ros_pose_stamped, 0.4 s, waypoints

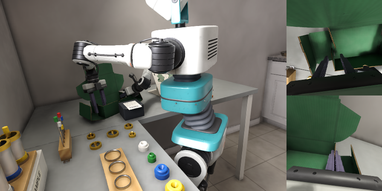R 558 -131 54, 87 -18 -46, -20 -98 -1, 3. L 529 108 53, -15 3 -99, -20 -98 0, 50. Base. Camera -226 771 441, 53 -79 -32, -84 -53 -9
right_pose: {position: {x: 0.5576, y: -0.1313, z: 0.0536}, orientation: {x: 0.850, y: -0.089, z: 0.517, w: 0.050}}
right_gripper: {position: 0.0026}
left_pose: {position: {x: 0.5287, y: 0.1076, z: 0.0533}, orientation: {x: -0.992, y: 0.099, z: 0.076, w: 0.006}}
left_gripper: {position: 0.0500}
base: {forward: 0.0000, left: 0.0000, turn_left: 0.000}

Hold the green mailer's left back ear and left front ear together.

right_pose: {position: {x: 0.5566, y: -0.1307, z: 0.0434}, orientation: {x: 0.854, y: -0.086, z: 0.511, w: 0.048}}
right_gripper: {position: 0.0035}
left_pose: {position: {x: 0.5341, y: 0.1071, z: 0.0531}, orientation: {x: -0.994, y: 0.099, z: 0.039, w: 0.002}}
left_gripper: {position: 0.0497}
base: {forward: 0.0000, left: 0.0001, turn_left: 0.000}
